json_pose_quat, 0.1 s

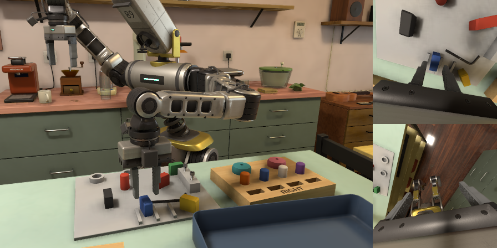R 358 -185 323, 0 0 -100, 0 -100 0, 110. L 520 326 65, 0 0 -100, -86 52 0, 37. Base. Camera 1003 766 408, -80 -54 -27, -56 83 1
{"right": {"position": [0.358, -0.185, 0.323], "rotation": [0.001, -1.000, 0.000, 0.000], "gripper": 0.110}, "left": {"position": [0.520, 0.326, 0.065], "rotation": [0.001, 0.491, -0.871, 0.002], "gripper": 0.037}, "base": [0.000, 0.000, 0.000]}

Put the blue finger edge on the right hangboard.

{"right": {"position": [0.358, -0.186, 0.323]}, "left": {"position": [0.520, 0.326, 0.045], "rotation": [0.002, 0.489, -0.872, 0.002]}}
